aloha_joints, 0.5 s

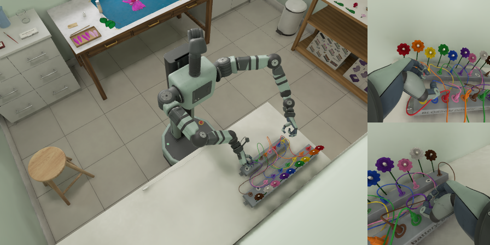R joints 85 2 64 83 45 66 54, 601 49 65, 66 58 -49, 63 -77 -7, 0, tips 15 30 90, 16 44 92, 5 37 53, -8 36 47. L joints 114 56 15 83 -33 -12 -4, 594 314 134, 22 -84 -50, -97 -26 1, 13, tips 15 -22 91, 15 -57 92, 5 -37 62, -8 -34 55. Torso joints 684. Base. Camera 848 -602 1570, -42 27 -86, 58 82 -3
[1.984, 0.970, 0.259, 1.457, -0.576, -0.218, -0.074, 0.16, 0.015, -0.022, 0.091, 0.015, -0.057, 0.092, 0.005, -0.037, 0.062, -0.008, -0.034, 0.055, 1.477, 0.038, 1.118, 1.452, 0.786, 1.149, 0.951, 0.00, 0.015, 0.030, 0.090, 0.016, 0.044, 0.092, 0.005, 0.037, 0.053, -0.008, 0.036, 0.047, 0.684, 0.000, 0.000, 0.000]

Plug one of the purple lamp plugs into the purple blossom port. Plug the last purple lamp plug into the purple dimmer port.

[1.984, 0.969, 0.260, 1.455, -0.576, -0.219, -0.073, 0.16, 0.015, -0.022, 0.091, 0.015, -0.057, 0.092, 0.005, -0.037, 0.062, -0.008, -0.034, 0.055, 1.469, 0.022, 1.097, 1.428, 0.762, 1.138, 0.944, 0.00, 0.015, 0.037, 0.087, 0.017, 0.038, 0.088, 0.005, 0.038, 0.053, -0.008, 0.036, 0.047, 0.684, 0.000, 0.000, 0.000]
